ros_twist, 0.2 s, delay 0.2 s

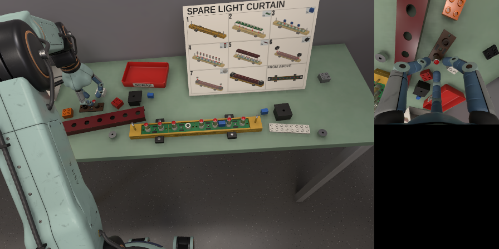R 519 174 62, 0 0 -100, 100 0 0, 29, tips 0 -22 147, 19 11 147, -19 11 147. Base. Camera -29 -196 722, 53 5 -85, -3 -100 -7

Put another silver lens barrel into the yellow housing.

twist: {linear: {x: 0.000, y: 0.000, z: -0.053}, angular: {x: 0.00, y: 0.00, z: 0.00}}
gripper: {position: 0.029}
thumb: {thumb_x: 0.000, thumb_y: 0.000, thumb_z: 0.000}
index: {index_x: 0.000, index_y: 0.000, index_z: 0.000}
middle: {middle_x: 0.000, middle_y: 0.000, middle_z: 0.000}
cmd_vel: {linear: {x: 0.000, y: 0.000}, angular: {z: 0.00}}
